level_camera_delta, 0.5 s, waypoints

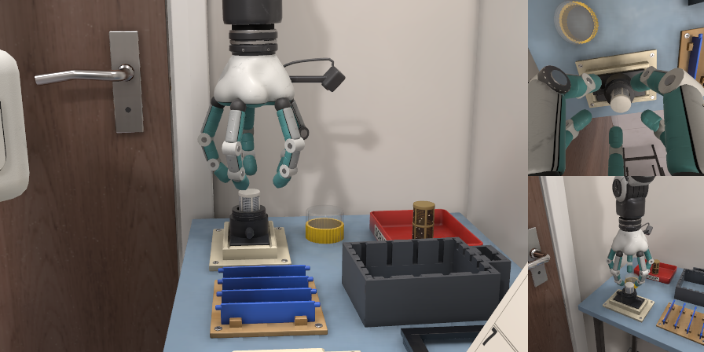R -13 201 834, 0 100 0, -87 0 -49, 63, tips 0 -40 146, 38 -12 146, 23 32 146, -23 31 147, -37 -12 146. Camera 307, 0 24 97, 100 1 0

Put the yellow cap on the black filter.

R580508538500500500503t500499500i501500500m501501500r499501500l499499500
